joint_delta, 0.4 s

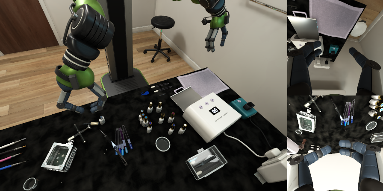R joints 4 39 46 -43 -72 -72, 760 -345 237, 36 -4 -93, 10 99 0, 17, tips 0 -17 128, 12 17 130, -12 17 130. L joints 0 13 89 -44 -87 -77, 614 313 239, 36 9 -93, -16 99 3, 71, tips 0 45 146, 12 -43 147, -12 -43 147. Torso joints 773. Camera 1030 -301 599, -56 30 -77, 42 91 4

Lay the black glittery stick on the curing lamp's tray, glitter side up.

R474562380474596513497t500502500i500498500m500498500 L519423573467642337485t500492500i500508500m500508500
